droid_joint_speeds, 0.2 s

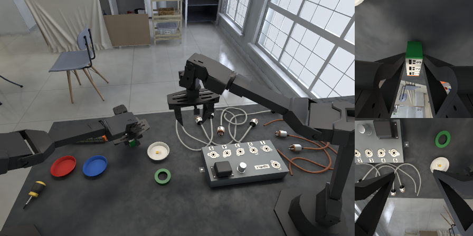R joints 53 20 59 -1 102 50, 334 -116 1041, 0 -4 -100, -5 100 -4, 66. L joints 50 34 79 -24 63 87, 447 122 838, 34 15 -93, -45 89 -2, 24. Camera -79 -11 1472, 71 -9 -70, -13 -99 0

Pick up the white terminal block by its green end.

[0.00, 0.00, 0.00, 0.00, 0.00, 0.00, 0.00, 0.00, 0.02, 0.00, -0.01, -0.03, 0.01, 0.38]
